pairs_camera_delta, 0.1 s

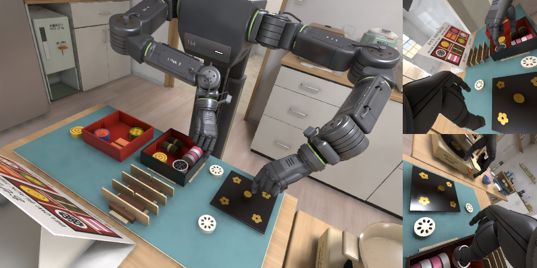R 5 43 700, -29 79 54, 22 61 -76, 37, tips 12 5 105, 12 74 106, 5 36 62, -8 34 56, -17 33 50. L 161 134 565, -17 79 59, 97 4 23, 37, tips 12 -5 105, 13 -73 106, 5 -36 62, -8 -34 55, -18 -33 50. Base. Camera 1281, 17 -79 -59

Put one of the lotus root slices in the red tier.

R: position x=+45 y=+35 z=+40 rotation rx=-0.8 ry=-5.8 rz=+3.3 thumb thumb_x=+0 thumb_y=+0 thumb_z=+0 index index_x=+0 index_y=+0 index_z=+0 middle middle_x=+0 middle_y=+0 middle_z=+0 little little_x=+0 little_y=+0 little_z=+0 | L: position x=+0 y=+0 z=+0 grip=-1 index index_x=+0 index_y=+0 index_z=+0 middle middle_x=+0 middle_y=+0 middle_z=+0 ring ring_x=+0 ring_y=+0 ring_z=+0 little little_x=+0 little_y=+0 little_z=-1
